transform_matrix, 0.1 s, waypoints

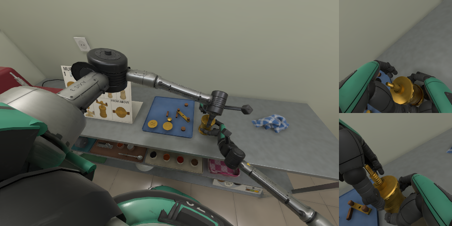R 495 -6 42, 36 79 -49, 91 -42 0, 50, tips 15 13 124, 25 76 125, 6 78 125, -10 43 56, -22 42 51. L 496 -1 112, 0 -1 -100, -99 -16 0, 76, tips 15 -1 125, 23 -92 125, 6 -92 125, -10 -40 66, -21 -39 60. Base. Head 23 46. Camera 102 31 559, 59 27 -76, 39 -92 -3
right matrix: 0.206 0.909 0.363 0.495 0.442 -0.417 0.794 -0.006 0.873 -0.003 -0.488 0.042; gripper: 0.050; thumb: 0.015 0.013 0.124; index: 0.025 0.076 0.125; middle: 0.006 0.078 0.125; ring: -0.010 0.043 0.056; little: -0.022 0.042 0.051
left matrix: 0.155 -0.988 -0.001 0.496 -0.988 -0.155 -0.012 -0.001 0.011 0.003 -1.000 0.112; gripper: 0.076; thumb: 0.015 -0.001 0.125; index: 0.023 -0.092 0.125; middle: 0.006 -0.092 0.125; ring: -0.010 -0.040 0.066; little: -0.021 -0.039 0.060
base: 0.000 0.000 0.000
head: 0.401 0.800

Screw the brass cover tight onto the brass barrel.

right matrix: 0.201 0.909 0.364 0.495 0.449 -0.416 0.791 -0.005 0.871 0.005 -0.492 0.043; gripper: 0.035; thumb: 0.019 0.051 0.114; index: 0.023 0.057 0.121; middle: 0.005 0.060 0.120; ring: -0.010 0.042 0.056; little: -0.021 0.041 0.052
left matrix: 0.601 -0.799 -0.001 0.494 -0.799 -0.601 -0.004 -0.001 0.003 0.003 -1.000 0.109; gripper: 0.075; thumb: 0.015 -0.002 0.124; index: 0.023 -0.091 0.125; middle: 0.006 -0.093 0.125; little: -0.021 -0.039 0.059
base: 0.000 -0.001 -0.001
head: 0.396 0.799
